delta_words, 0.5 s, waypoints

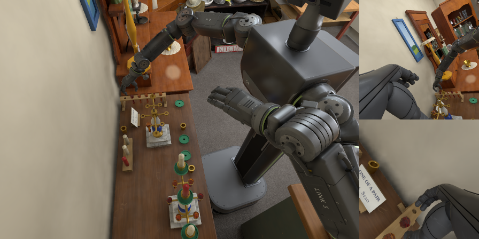R -279 828 786, 0 100 0, -92 0 -39, 46, tips 12 10 105, 20 68 105, 5 69 105, -8 34 56, -18 32 50. L 128 389 317, -12 88 46, 67 42 -62, 81, tips 13 10 103, 18 -89 104, 3 -90 105, -11 -90 102, -24 -88 86. Base. Camera 951, 0 81 58, 100 0 0

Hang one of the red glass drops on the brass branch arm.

R left 2 down 34 near 2 tipaway 0 close 17t500508500i500490500m500491500l500500500 L right 0 B500500500
